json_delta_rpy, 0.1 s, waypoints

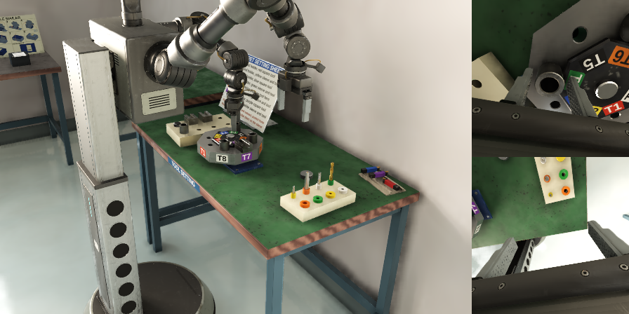R 384 -425 352, 0 0 -100, 0 -100 0, 110. L 494 80 102, 0 0 -100, -73 -69 0, 53. Base. Camera -513 -1501 889, 48 75 -45, 84 -54 0

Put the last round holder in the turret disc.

{"right": {"position": {"x": 0.9, "y": 0.4, "z": 0.3}}, "left": {"position": {"x": -8.4, "y": 5.4, "z": 20.0}, "rotation": {"roll": -0.1, "pitch": -0.1, "yaw": 0.0}}}
